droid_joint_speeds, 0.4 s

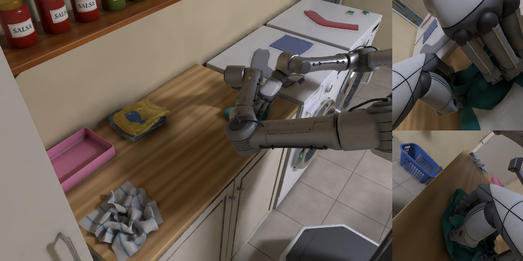R joints 39 43 -49 113 72 -56 -34, 571 -65 20, 17 12 -98, -3 99 12, 19, tips 16 33 134, 24 67 134, 7 70 135, -11 69 131. L joints 58 24 -61 84 70 -54 -29, 676 -61 20, 18 0 -98, -3 100 -1, 16, tips 17 -38 132, 25 -71 136, 6 -70 135, -11 -69 132. Torso joints 769. Base. Camera 54 969 915, 49 -56 -67, -76 -65 0

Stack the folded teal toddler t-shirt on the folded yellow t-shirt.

[-0.02, -0.01, 0.02, 0.00, 0.03, 0.04, -0.03, 1.00, 0.010, 0.075, -0.035, -0.006, -0.043, -0.014, -0.001, -0.024, -0.009, 0.000, -0.003, 0.000, 0.00, 0.01, 0.00, 0.00, 0.01, -0.01, -0.01, 1.00, 0.008, -0.074, -0.033, -0.005, 0.046, -0.017, 0.000, 0.026, -0.009, 0.000, 0.006, 0.000, 0.000, 0.000, 0.000, 0.000]
